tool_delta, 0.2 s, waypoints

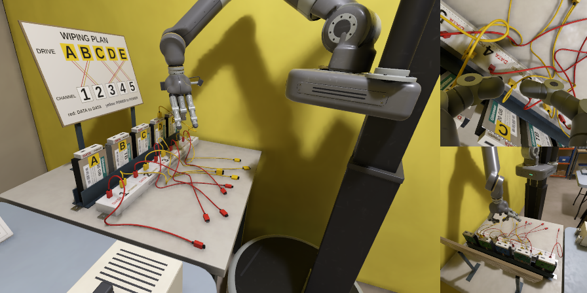R -139 254 867, 11 99 4, 33 0 -94, 16, tips 0 -23 157, 30 118 163, 0 17 158, -30 122 159. Base. Camera 454, 3 39 92, 100 -8 0

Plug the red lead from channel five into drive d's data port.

R522550524501498473504t500500501i500509492m500504503r500503499 B500500500
